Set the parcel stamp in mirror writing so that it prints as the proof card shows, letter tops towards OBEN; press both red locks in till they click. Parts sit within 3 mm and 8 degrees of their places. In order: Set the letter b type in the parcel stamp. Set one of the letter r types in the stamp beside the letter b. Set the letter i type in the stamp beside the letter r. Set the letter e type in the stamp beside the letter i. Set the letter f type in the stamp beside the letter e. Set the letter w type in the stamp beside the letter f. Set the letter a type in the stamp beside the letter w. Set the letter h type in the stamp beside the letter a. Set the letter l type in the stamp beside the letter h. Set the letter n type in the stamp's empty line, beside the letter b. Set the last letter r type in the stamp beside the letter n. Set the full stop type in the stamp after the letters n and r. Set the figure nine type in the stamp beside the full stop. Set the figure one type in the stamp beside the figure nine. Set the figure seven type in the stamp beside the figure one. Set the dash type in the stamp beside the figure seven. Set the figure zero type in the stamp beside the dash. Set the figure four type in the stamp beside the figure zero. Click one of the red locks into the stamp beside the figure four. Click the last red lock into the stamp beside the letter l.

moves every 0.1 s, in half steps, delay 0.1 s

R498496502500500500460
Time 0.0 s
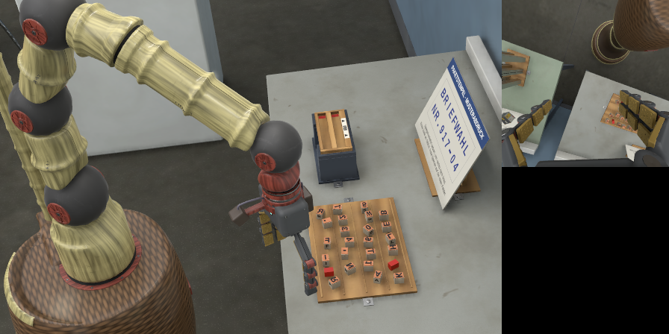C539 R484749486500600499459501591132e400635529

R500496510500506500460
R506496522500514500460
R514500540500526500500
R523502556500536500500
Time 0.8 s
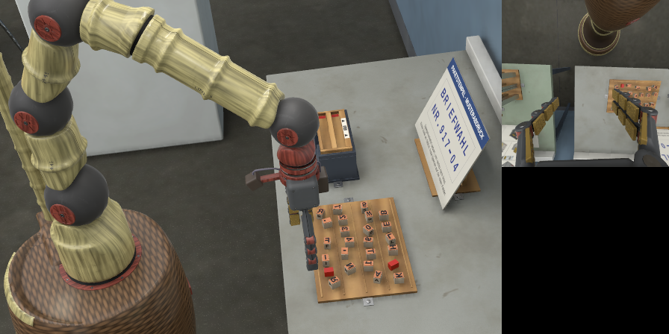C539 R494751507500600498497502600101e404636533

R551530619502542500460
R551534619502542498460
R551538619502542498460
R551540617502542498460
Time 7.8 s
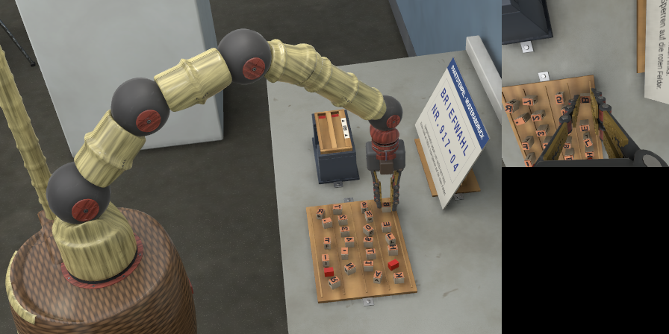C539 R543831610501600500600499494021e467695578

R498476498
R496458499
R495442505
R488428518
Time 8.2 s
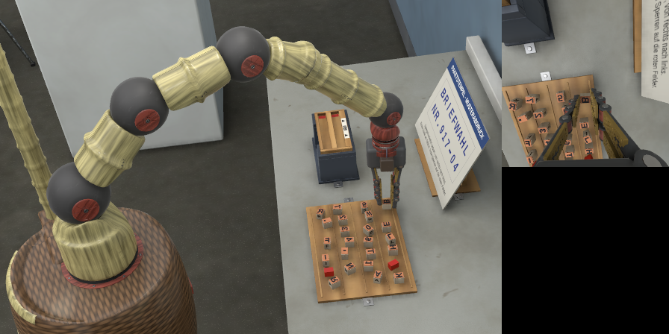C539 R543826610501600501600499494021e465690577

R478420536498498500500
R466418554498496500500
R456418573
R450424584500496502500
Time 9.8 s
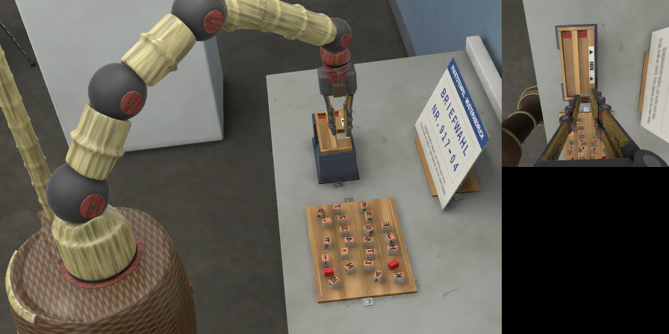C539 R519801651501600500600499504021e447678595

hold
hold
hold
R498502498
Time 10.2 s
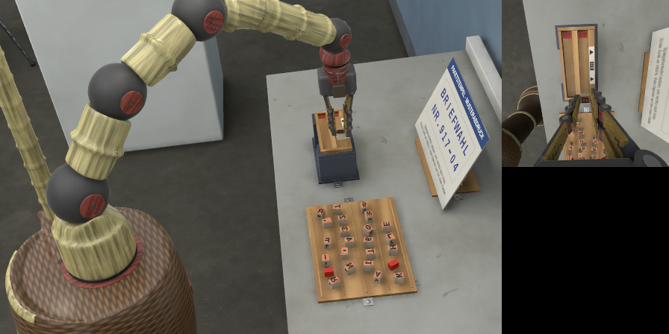C539 R519801651501600500600499504021e447678595

R496508497
R496516497
R498518498
R499522496
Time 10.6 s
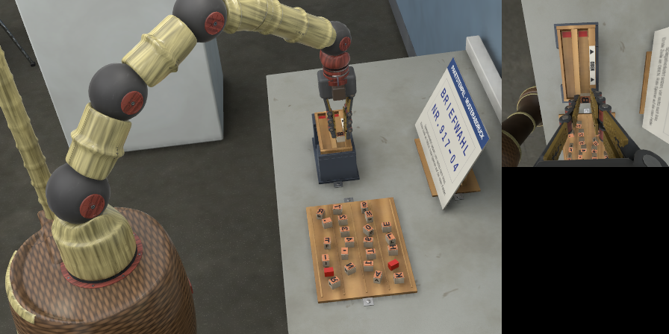C539 R519804651501600500600499504021e448679596

R499524496
R499518496
R499510496
hold
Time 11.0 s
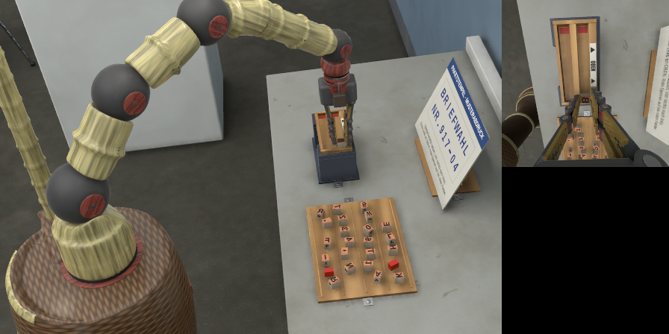C539 R519809651501600500600499504021e449682596

hold
hold
R499496496500502500510
R499496496500502500505
hold
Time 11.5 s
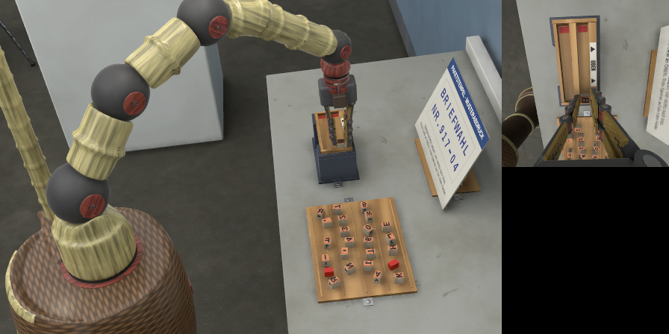C539 R519809651501600500600499503021e449682596

hold
R498488498
R498474498
R493462484500492500500
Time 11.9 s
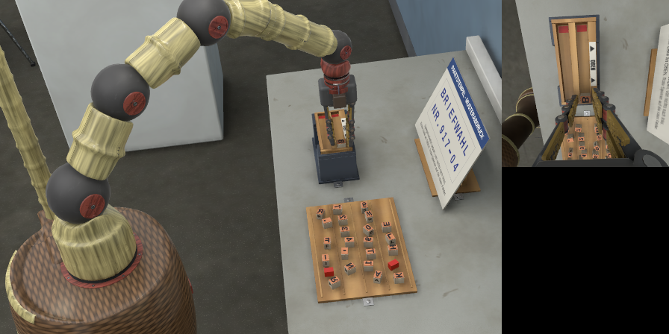C539 R519808651501600500600499503027e448681596

R483460464500480500500
R471472435500464500500
R461490412502450500500
R452514394500440500500
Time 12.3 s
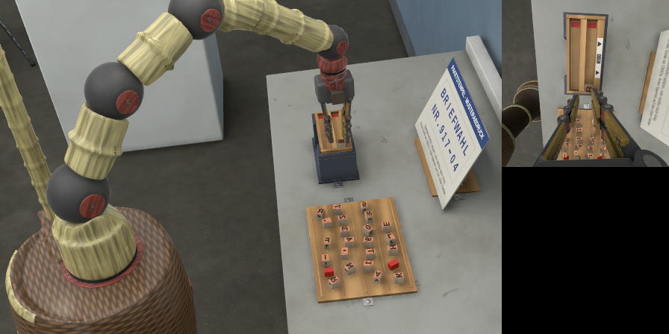C539 R515802642501600500598499520026e444671589

R450532388500438502500
R451546390498438502500
R457554403498438502500
R463558421498438500500
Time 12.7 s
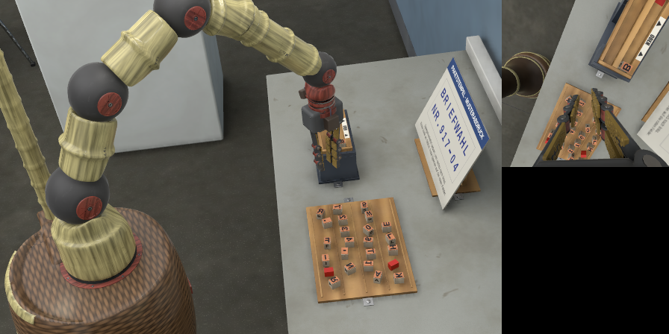C539 R506810620501600501580499560026e442667580

R473556441500438500500
R482548459500444500500
R489540475500454500500
R493528486498470500500
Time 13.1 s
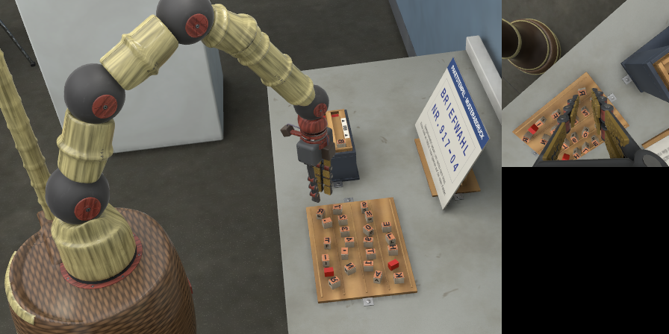C539 R501821610501600501549499587026e444670578

R495518493
R498508498500496500500
hold
hold
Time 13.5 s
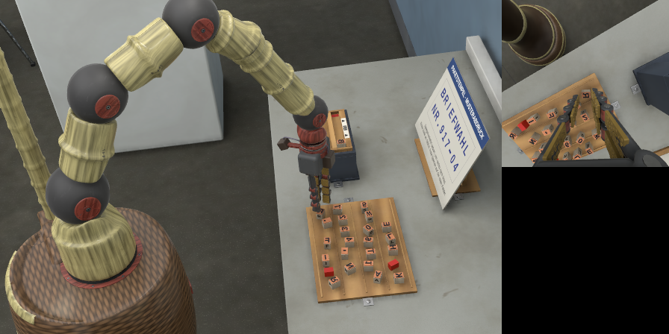C539 R501825609500600500541500591026e446672578

hold
R498508500
R498522500
R498526500
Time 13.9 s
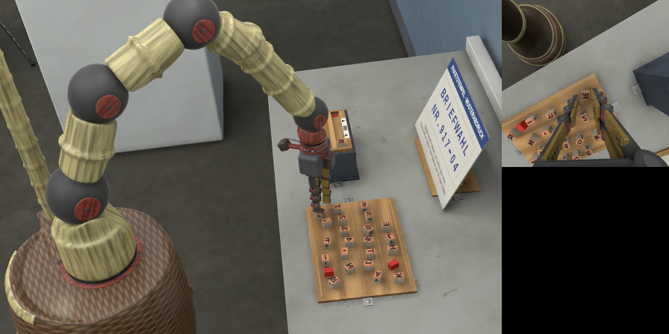C539 R500828609500600500541500591026e447673579

R500520500
R500510498
R498506498
hold
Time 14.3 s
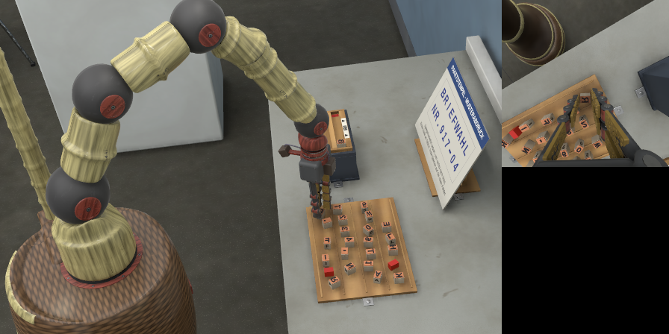C539 R501831609500600500541500591026e448676580

hold
hold
R498496498500500500489
hold
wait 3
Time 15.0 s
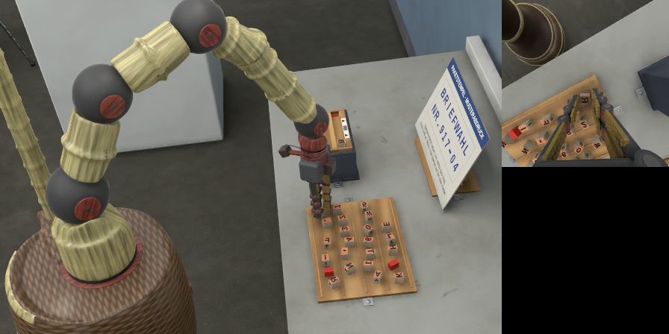C539 R501831610500600500541500591025e448676580

hold
hold
hold
R498498498500500500492
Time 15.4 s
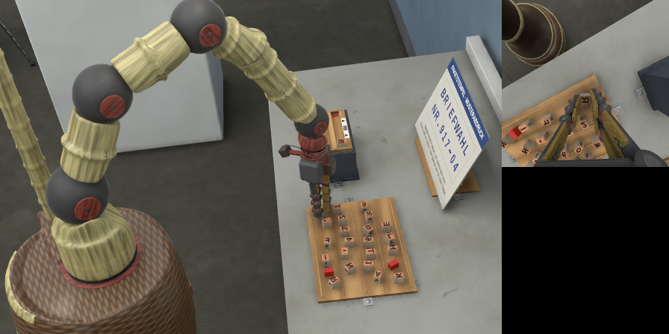C539 R501831610500600500541500591021e448676580

hold
R498494498
R498484498
R500468498
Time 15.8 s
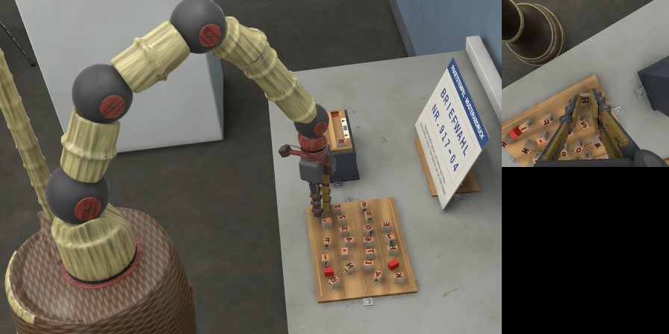C539 R501830610500600500541500591021e448675580

R502448502
R504434511500502500500
R514420531500514500500
R520416551500528500500
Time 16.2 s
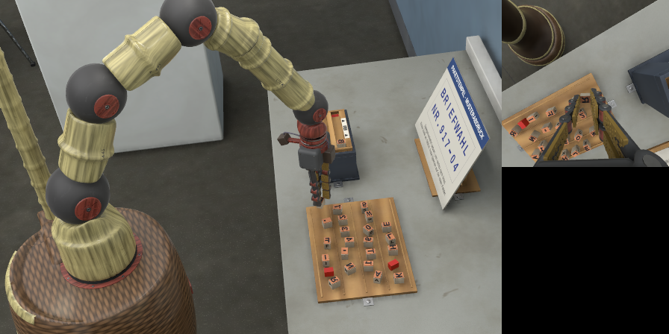C539 R502818612501600500544499590021e443668578

R532414574500544500500
R537420589500556500500
R541428598502560500500
R542438603502562500500
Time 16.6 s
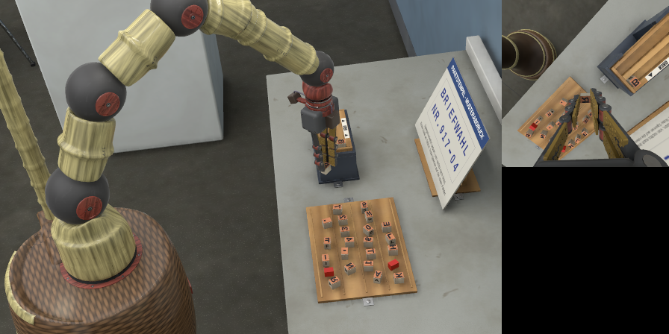C539 R509802630501600500573500569021e441667584

R541452598502562500500
R538468592502562500500
R531492578502562498500
R524508562502560498500
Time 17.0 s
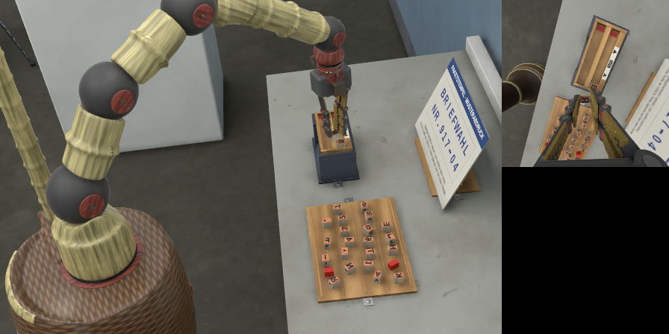C539 R517796649500600500595500531021e444674593

R514520540500550498500
R508522520500538498500
R503520505502522498500
R500512498
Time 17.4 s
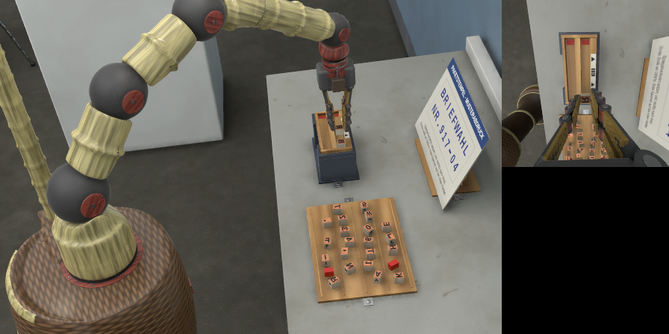C539 R519801656501600500600499504021e447680597

hold
hold
hold
hold
R498508498
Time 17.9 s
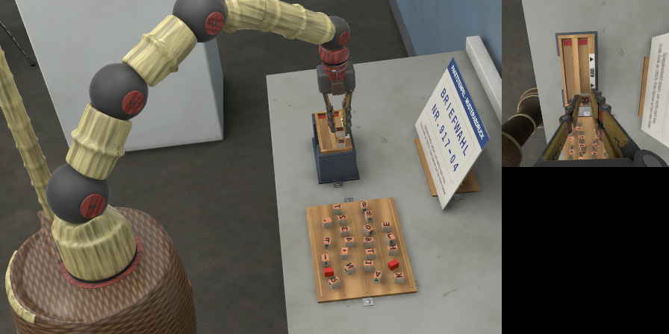C539 R519802655501600500600499503021e447680597

R501520496
R499528496
R501524496
R499516496
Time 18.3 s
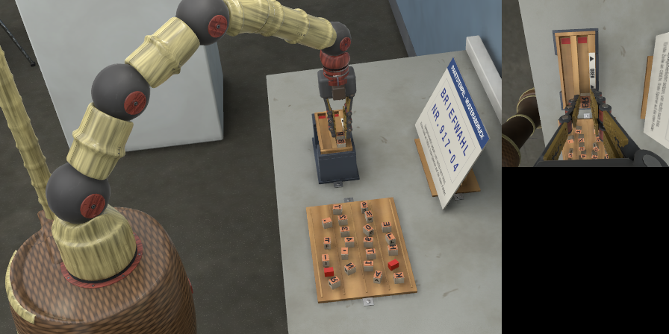C539 R519807655501600500600499503021e448683598

R497510493
hold
hold
hold
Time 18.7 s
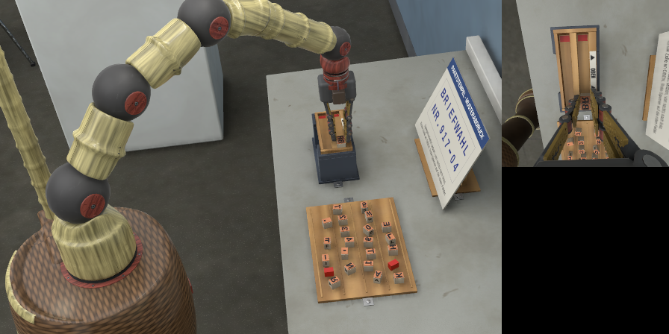C539 R519809655501600500600499503021e449683598

R497498495500500500510
R497496495500500500505
hold
R498498498
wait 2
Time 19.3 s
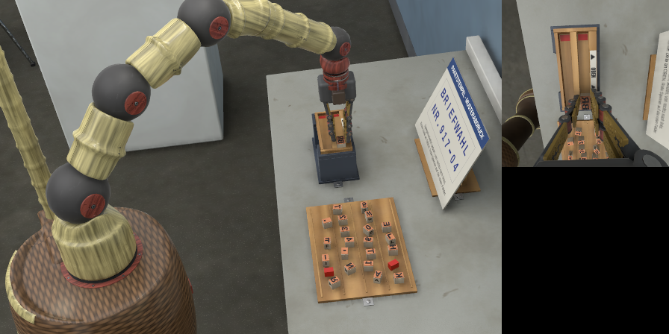C539 R519809655501600500600499503026e449683598

R498492498
R499480496
R498470491500498500500
R494468470500488500500
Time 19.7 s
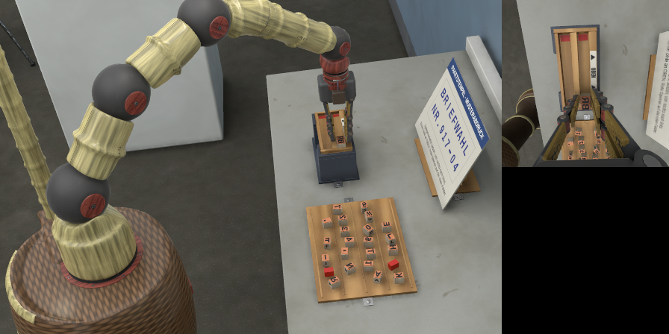C539 R519807655501600500600499503026e448682597

R487474444500474500500
R481482414500460500500
R476490397500452500500
R473500382500448500500
